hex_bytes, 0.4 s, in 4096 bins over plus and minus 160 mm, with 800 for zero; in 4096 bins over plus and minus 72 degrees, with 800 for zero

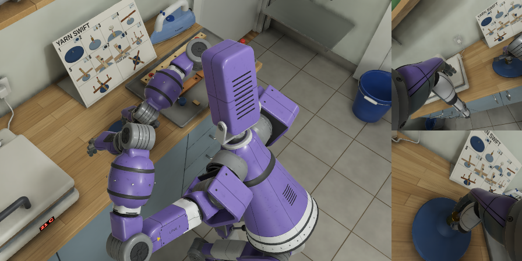R -142 1399 1048, 0 100 0, -53 0 85, 22, tips 14 28 124, 24 65 125, 6 64 125, -10 43 56. L -155 1129 740, 0 100 0, 87 0 -50, 96, tips 15 12 123, 21 -106 124, 4 -106 125, -13 -107 122. Base. Camera 1465, 6 80 60, 100 -8 0

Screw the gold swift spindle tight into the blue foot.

800800800800800800B5579670283781D88B81E80A89982C800800800800800800800800800000800800800800800800800800800800800800800800800
